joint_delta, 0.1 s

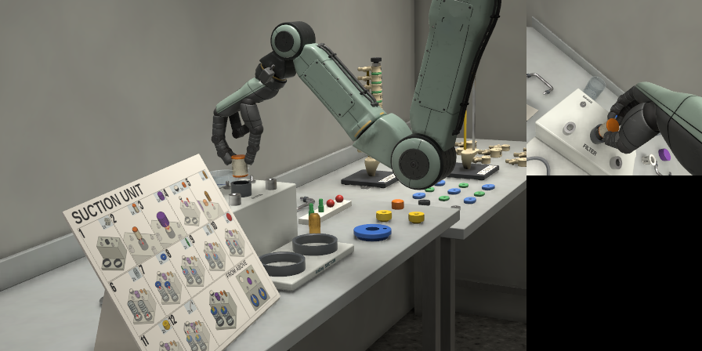R joints 10 7 129 2 -100 -2, 553 -54 223, -1 0 -100, 99 -12 -1, 23, tips 20 35 148, 30 78 150, 8 76 150, -14 52 68. Torso joints 719. Base. Camera -128 1564 568, 35 -91 -22, -93 -35 -4

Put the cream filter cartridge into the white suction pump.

R502498499504505500485t500507499i500497499m500496499r500500500
